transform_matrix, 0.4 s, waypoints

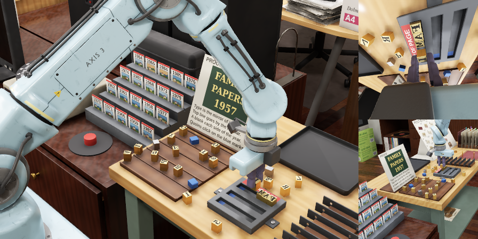R 572 -172 50, 1 0 -100, -100 0 -1, 16. Base. Camera -194 -706 769, 60 61 -53, 71 -70 -1
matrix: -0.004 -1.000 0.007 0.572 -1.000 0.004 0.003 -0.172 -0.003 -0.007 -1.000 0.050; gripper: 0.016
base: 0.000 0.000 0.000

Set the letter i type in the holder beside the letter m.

matrix: -0.004 -1.000 0.007 0.573 -1.000 0.004 0.003 -0.173 -0.003 -0.007 -1.000 0.036; gripper: 0.010
